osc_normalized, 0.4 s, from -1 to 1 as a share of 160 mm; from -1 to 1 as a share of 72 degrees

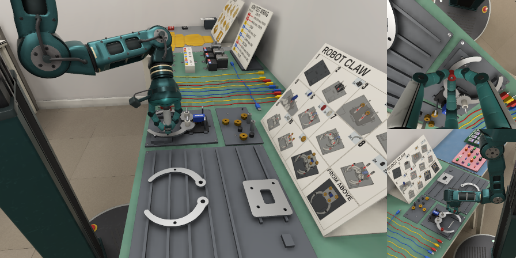R 250 -61 51, 0 1 -100, 36 93 1, 11, tips 0 -14 152, 13 7 152, -11 7 152. Base. Camera 17 -581 446, 43 69 -58, 84 -54 -2

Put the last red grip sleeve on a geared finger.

[0.000, 0.000, -0.055, 0.000, 0.000, 0.000, 1.00, 0.000, 0.000, 0.000, 0.000, 0.000, 0.000, 0.000, 0.000, 0.000, 0.000, 0.000, 0.000]
